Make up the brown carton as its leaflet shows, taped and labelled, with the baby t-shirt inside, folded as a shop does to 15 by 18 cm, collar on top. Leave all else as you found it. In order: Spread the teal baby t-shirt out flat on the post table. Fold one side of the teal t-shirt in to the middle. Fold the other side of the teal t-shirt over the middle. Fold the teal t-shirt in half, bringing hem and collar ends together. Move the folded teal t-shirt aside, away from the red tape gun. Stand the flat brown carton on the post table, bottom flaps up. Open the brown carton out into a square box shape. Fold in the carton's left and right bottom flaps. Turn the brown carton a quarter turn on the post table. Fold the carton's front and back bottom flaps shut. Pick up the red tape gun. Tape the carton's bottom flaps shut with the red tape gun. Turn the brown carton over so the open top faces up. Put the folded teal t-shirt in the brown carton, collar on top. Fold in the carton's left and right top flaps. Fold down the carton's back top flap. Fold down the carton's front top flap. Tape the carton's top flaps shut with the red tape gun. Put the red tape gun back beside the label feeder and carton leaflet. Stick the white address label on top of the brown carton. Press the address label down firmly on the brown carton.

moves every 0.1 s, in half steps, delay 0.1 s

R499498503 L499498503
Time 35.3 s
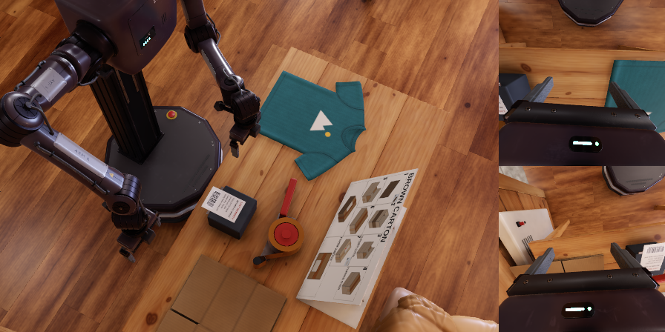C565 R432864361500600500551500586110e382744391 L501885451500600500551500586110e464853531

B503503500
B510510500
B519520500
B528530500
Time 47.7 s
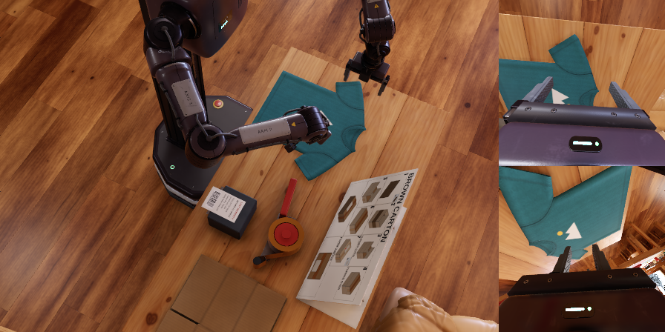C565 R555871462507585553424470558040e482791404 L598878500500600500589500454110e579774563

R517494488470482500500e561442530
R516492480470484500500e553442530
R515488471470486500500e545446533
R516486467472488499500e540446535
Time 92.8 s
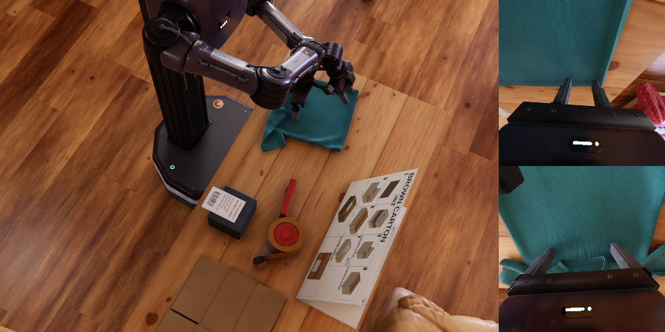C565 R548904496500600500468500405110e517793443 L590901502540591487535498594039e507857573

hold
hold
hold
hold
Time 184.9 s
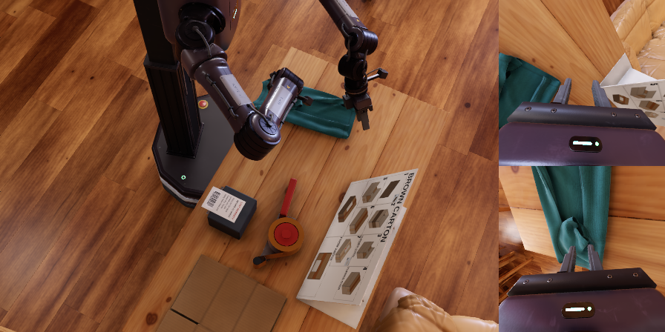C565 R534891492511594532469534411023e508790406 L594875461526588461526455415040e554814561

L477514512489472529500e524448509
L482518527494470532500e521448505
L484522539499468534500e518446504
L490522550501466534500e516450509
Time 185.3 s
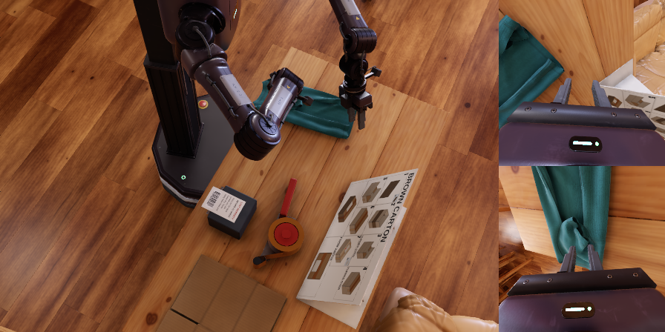C565 R534891492511594532469534411023e508790406 L590879465516591461550458424040e558805563

L495520559505464532500e513456508
L499516564508464529500e512456504
L502512565509466526500e510458505
L502510565511466526500e506460504
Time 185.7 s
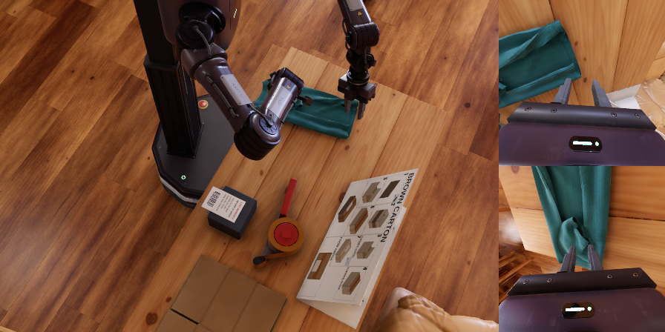C565 R534891492511594532469534411023e508790406 L590884479503595468579478443040e562792567

L503508564512468523500e505470502
L505504557510472518500e504474505
L504502549509476514500e503480503
L503498539508482512500e501480496
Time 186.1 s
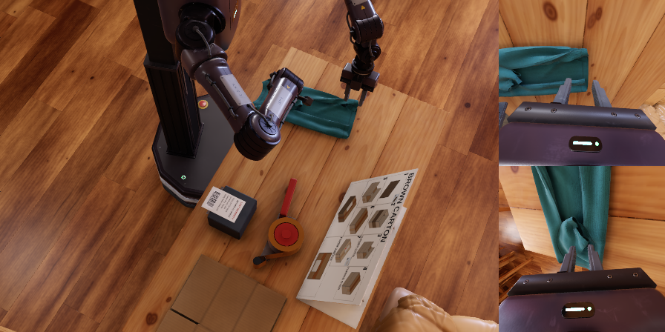C565 R534891492511594532469534411023e508790406 L591885491495597476592495461040e563786569

L502498531507486508500e501488496
L500498519504492505500e502496495
hold
hold
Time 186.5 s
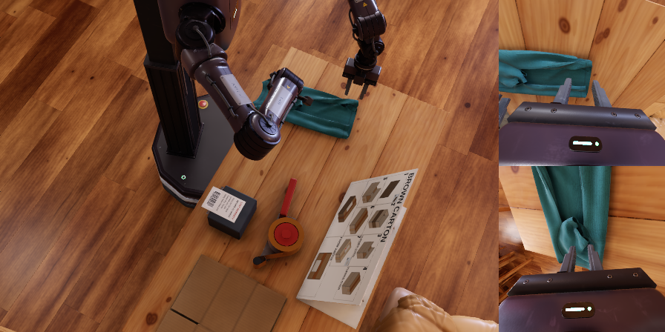C565 R534891492511594532469534411023e508790406 L592886495492597479594500467040e563784569

hold
R499496498498502501503
R502492495498506501504
R505488490495510504500
R507484485491514505504 L499500503
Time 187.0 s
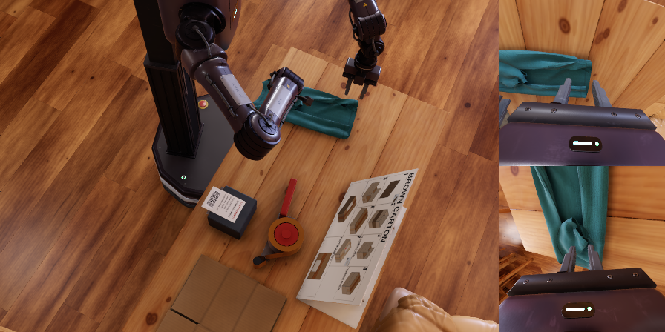C565 R534890491511594532467534412025e508790406 L591885495492597479594500467040e563784569

R511480482489518506500
R511476477490520508503 L497500503
R512474475488522508500 L496500501
R514474472486524509500 L498502501
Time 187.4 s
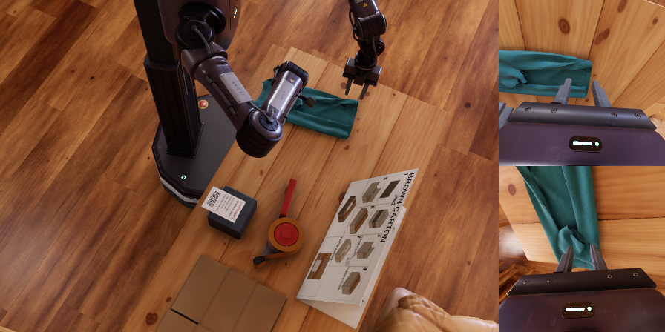C565 R537885486510597522452524416032e510786406 L591886495492597479594500467040e563784569

R518476473485526512500
R518478473485528512504 L497502503
R518480473484528510500
R519482474484526510500 L498502501
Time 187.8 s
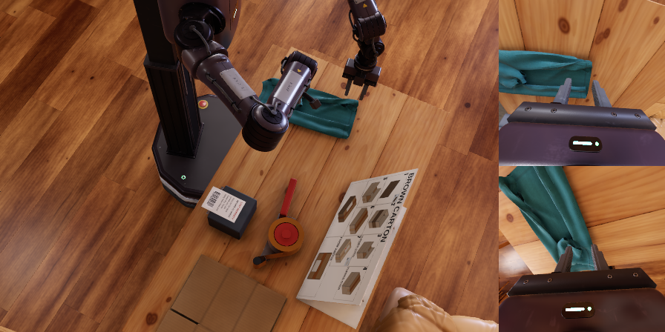C565 R541881480505599510434511425036e514782409 L591887495492597479594500467040e563785569

R520488478486526509500
R519494483490526508500 L496502501
R523498488498526505500e509494507 L496502501
R528502490505528502503 L498502501
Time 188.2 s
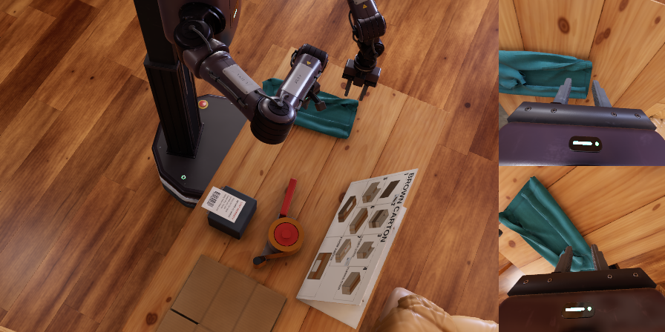C565 R546879475500600501420501440036e518780412 L591887495492597479594500467040e563785569

R533506493507532502500 L498502501
R536508494507534502500 L498504501
R540510494509536501500 L499504503
R543512496509536501500 L499504503
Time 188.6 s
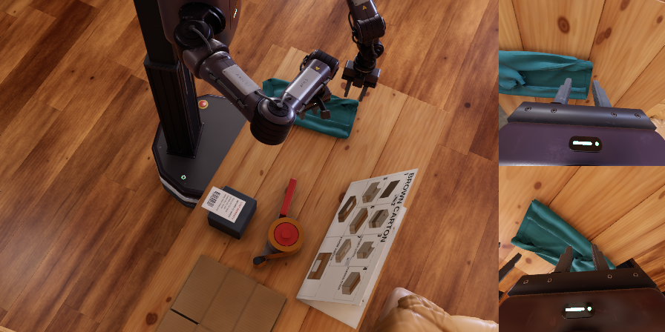C565 R554880473499600507408502461039e517783411 L591888495492597479594500467040e563786568

R544512498508536499500 L497504503
R546514499508538499500 L496504501
R545516497507536502500 L496504501
R544516499507534502500 L498504501
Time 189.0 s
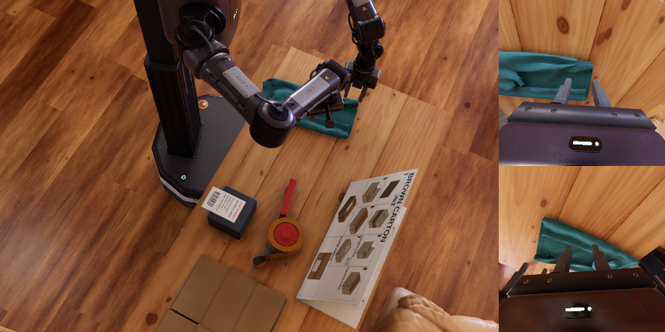C565 R564884472501599513401503489039e518786412 L591890495492597479594500467040e563786568

R542516500509534501500 L499504503
R540516501508532499500e513512512 L499504503
R538516499506530500500 L497504503
R534516501504526501500 L497504503
